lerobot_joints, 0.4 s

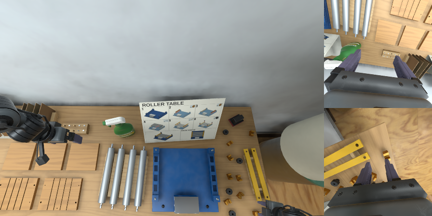R joints -32 82 -54 103 -4 -20 6, 41 -485 70, 0 0 -100, -99 17 0, 40. L joints 39 77 -53 122 -84 -16 131, 329 390 312, 0 0 -100, 0 100 0, 94. Torso joints 707. Base. Head 0 69. Camera 216 0 964, 36 0 -93, 0 -100 0
{"right_j1.pos": -31.9, "right_j2.pos": 82.0, "right_j3.pos": -54.3, "right_j4.pos": 103.5, "right_j5.pos": -3.8, "right_j6.pos": -20.5, "right_j7.pos": 6.3, "right_grip.pos": 42, "left_j1.pos": 38.7, "left_j2.pos": 77.5, "left_j3.pos": -53.1, "left_j4.pos": 122.3, "left_j5.pos": -83.8, "left_j6.pos": -15.5, "left_j7.pos": 130.7, "left_grip.pos": 100, "t1.pos": 706.8, "forward.pos": 0.0, "left.pos": 0.0, "turn_left.pos": 0.0, "pan.pos": 0.1, "tilt.pos": 68.7}

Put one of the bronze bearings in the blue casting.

{"right_j1.pos": -34.0, "right_j2.pos": 80.8, "right_j3.pos": -57.3, "right_j4.pos": 102.4, "right_j5.pos": 1.7, "right_j6.pos": -20.2, "right_j7.pos": -6.7, "right_grip.pos": 42, "left_j1.pos": 38.7, "left_j2.pos": 77.5, "left_j3.pos": -53.1, "left_j4.pos": 122.3, "left_j5.pos": -83.9, "left_j6.pos": -15.5, "left_j7.pos": 130.7, "left_grip.pos": 100, "t1.pos": 706.8, "forward.pos": 0.1, "left.pos": 0.1, "turn_left.pos": 0.0, "pan.pos": 0.0, "tilt.pos": 68.7}
